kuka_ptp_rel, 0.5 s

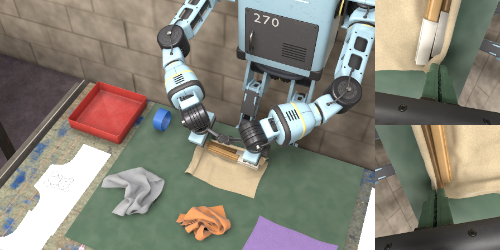R joints 80 13 -83 58 90 -99 -44, 477 -102 917, -39 1 -92, 92 -1 -39, 2. L joints 76 9 -75 56 82 -103 -44, 475 82 916, -39 1 -92, -92 0 39, 2. Torso joints 513. Base. Camera 1405 322 2158, -58 -31 -75, -44 90 -3

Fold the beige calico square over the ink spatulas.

R: PTP_REL {A1 -0.01, A2 -2.72, A3 -0.11, A4 -6.54, A5 0.60, A6 -1.22, A7 -3.64}
R: GRIP(0.0)
L: PTP_REL {A1 0.50, A2 -2.80, A3 -0.16, A4 -6.85, A5 0.38, A6 -0.74, A7 -3.72}
L: GRIP(0.0)
